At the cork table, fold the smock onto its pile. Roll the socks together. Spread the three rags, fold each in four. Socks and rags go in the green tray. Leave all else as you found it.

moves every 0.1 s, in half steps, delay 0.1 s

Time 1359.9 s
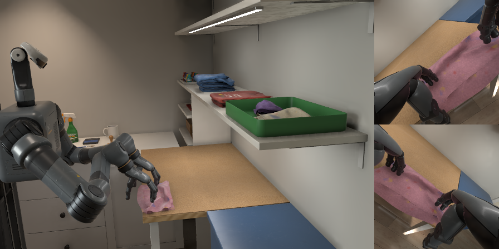C512 R444644573489599499599511512080t517498624i528595624m506595625r483595621e419606480 L444650620490599499401490488080t516502623i528405625m506405624r483406621e347622658

R492518499
R496516500
R498512500 Lm500500499
R500506500
R500502500
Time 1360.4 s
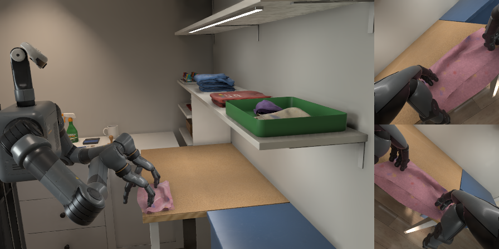C512 R442648573489599499599511512080t517498624i528595624m506595625r483595621e418607479 L444650620490599499401490488080t516502623i528405625m506405625r483406621e347622658

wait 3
R500500500
L500502500m500500501
R500502500
hold
R500502500
R500502500
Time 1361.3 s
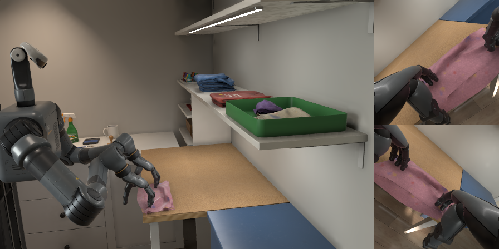C512 R442649573489599499599511512080t517498624i528595624m506595625r483595621e417607479 L444650620490599499401490488080t516502623i528405625m506405625r483406621e347622658

L498504500
hold
hold
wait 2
R500502500
L500502500
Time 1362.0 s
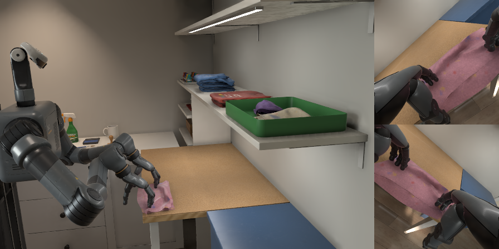C512 R442649573489599499599511512080t517498624i528595624m506595625r483595621e417607479 L444650620490600499401490488080t516502623i528405625m506405625r483406621e347622658

R500502500
R500502502 L500504500
hold
R500502500
hold
Lm500499500
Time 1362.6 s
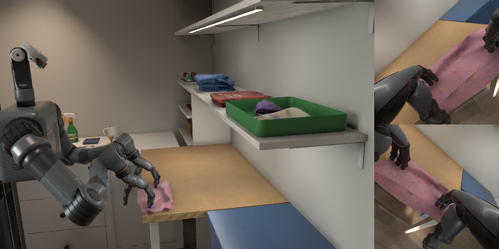C512 R442650573489599499599511512080t517498624i528595624m506595625r483595621e417608479 L444650620490600499401490488080t516502623i528405625m506405625r483406621e347622658

hold
hold
L500502500
hold
R500502500
hold
R500502500
R500502500
R500502500
R500502500
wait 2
L498502500
R496502500 L496504500
